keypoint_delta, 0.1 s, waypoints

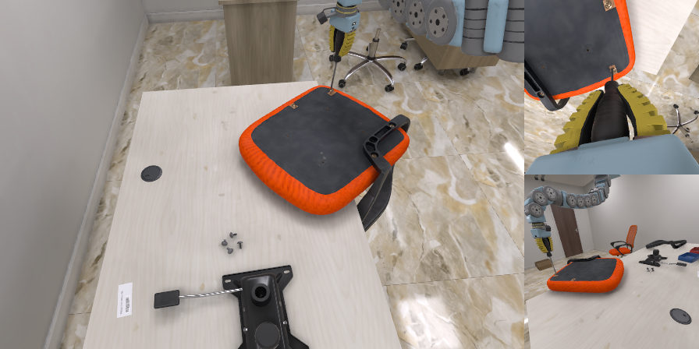R 250 603 1015, 1 100 0, -61 0 80, 18. Base. Camera 854, -1 78 63, 100 2 0

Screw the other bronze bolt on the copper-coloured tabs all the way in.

R500499502499500525497499475 B500500500
